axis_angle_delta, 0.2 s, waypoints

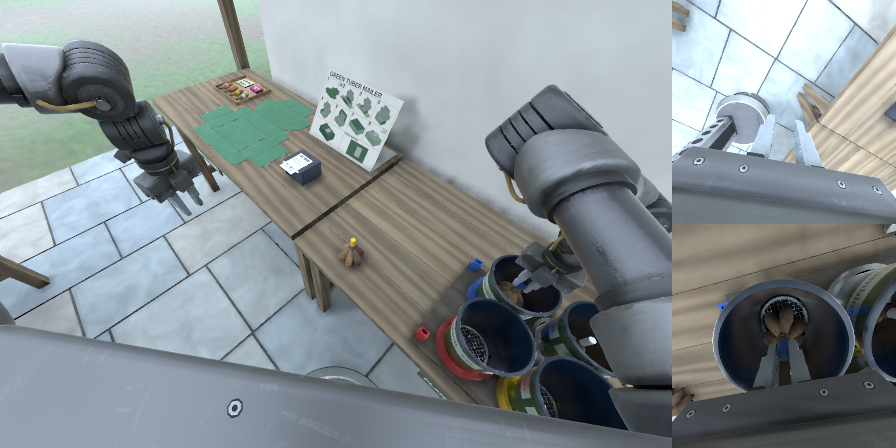R 441 -424 164, 0 0 -100, -61 -79 0, 15. L 459 410 309, 0 0 -100, 94 -34 0, 26. Base. Camera 124 11 752, 59 9 -80, 14 -99 0

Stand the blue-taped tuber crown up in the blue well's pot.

right position: 0.0 0.1 -2.7; rotation: -0.21 -0.97 -0.10 0.2; gripper: 0.0
left position: 0.0 0.0 0.0
base: 0.0 0.0 0.0
